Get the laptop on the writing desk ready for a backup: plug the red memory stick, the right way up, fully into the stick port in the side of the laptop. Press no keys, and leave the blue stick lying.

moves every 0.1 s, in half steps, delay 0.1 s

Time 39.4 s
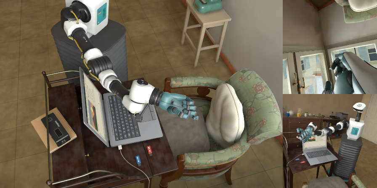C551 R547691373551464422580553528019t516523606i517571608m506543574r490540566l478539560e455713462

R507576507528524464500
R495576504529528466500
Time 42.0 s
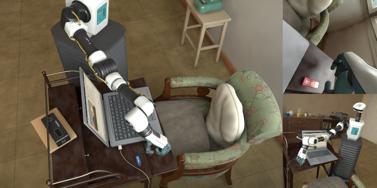C551 R515770380496594466600503497019t516523606i517571608m506543574r490540566l478539560e456719465

R459504530533494494500
R471500524522496496500
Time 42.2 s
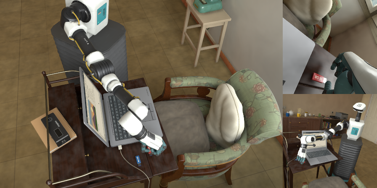C551 R511771383499597477600501499019t516523606i517571608m506543574r490540566l478539560e453718463

hold
hold
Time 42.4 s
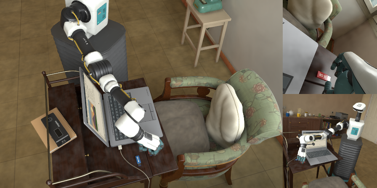C551 R510771384500598482600500500019t516523606i517571608m506543574r490540566l478539560e452717462

R497494508500500500500
hold
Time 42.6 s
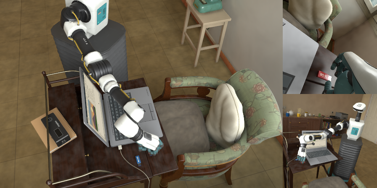C551 R510771384500598483600500500019t516523606i517571608m506543574r490540566l478539560e452716462

hold
hold
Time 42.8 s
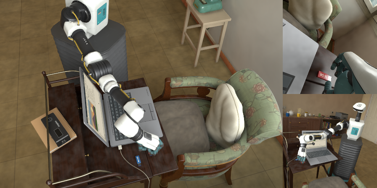C551 R510771384500598483600500500019t516523606i517571608m506543574r490540566l478539560e452717462

hold
R499504509500502500500
R500514510500506500500
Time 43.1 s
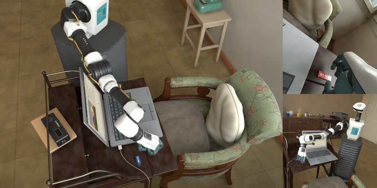C551 R510771384500598483600500500019t516523606i517571608m506543574r490540566l478539560e452717462

R500520510
R500514507
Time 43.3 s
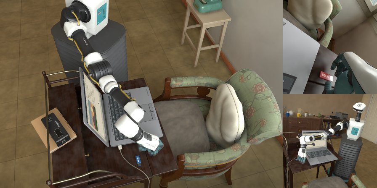C551 R510774385499599483600500497019t516523606i517571608m506543574r490540566l478539560e452719463

R498512506
R497510508
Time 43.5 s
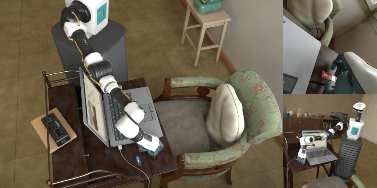C551 R510776385499599483600500497019t516523606i517571608m506543574r490540566l478539560e452718463

R497504508
hold
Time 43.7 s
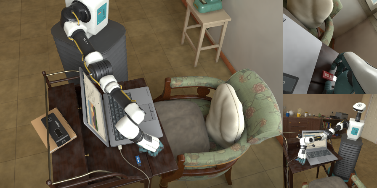C551 R510776385500598483600500497018t516523606i517570607m506543574r490540566l478539560e453718463

hold
Ri500500501
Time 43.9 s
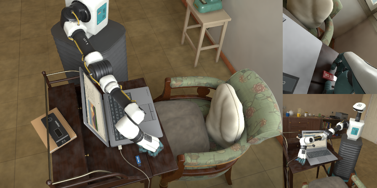C551 R510776385500598483600500497018t516523606i517570607m506543574r490540566l478539560e453717463

Rt501505500i500496501
hold
Ri501496501
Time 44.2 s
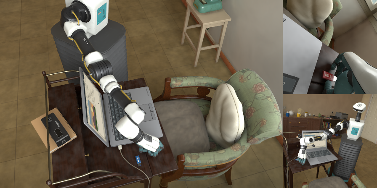C551 R511776385500598483600500497014t517527606i517568607m506543574r490540566l478539560e453717463

R495500507i500496500
Rt500501500i500496500
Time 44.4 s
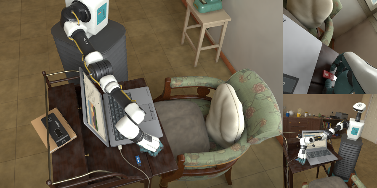C551 R511776385500598483600500497012t517528606i517567607m506543574r490540566l478539560e453717463

Rt500502500i500496501
Rt500503500i500496501
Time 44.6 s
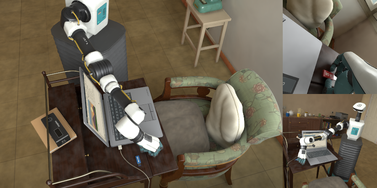C551 R511776385500598483600500497010t517529606i518564607m506543574r490540566l478539560e453717463

Rt500503500i500496501
Rt500503500i500496500
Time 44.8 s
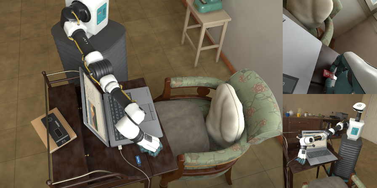C551 R511776385500598483600500497007t517530606i518563607m506543574r490540566l478539560e453717463

Rt500499500i500500501
Rt501503498i501495498m500500499r500500499l501500499
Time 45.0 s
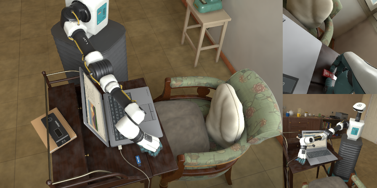C551 R511776385500598483600500497007t517531606i518562608m506543574r490540566l478539560e453717463

Rt501509495i502491495m500500497r500500497l501500497
Rt501513494i502488494m500500497
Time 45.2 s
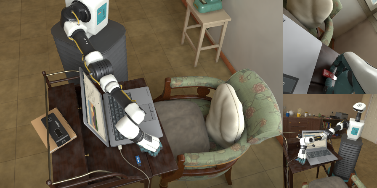C551 R511776385500598483600500497005t518532606i518561607m506543573r490540565l479539559e453717463

R495498507t501511495m500500497r500500497l501500497
R495494507500500500500t501512495i503487494m500500497r500500497l500500498
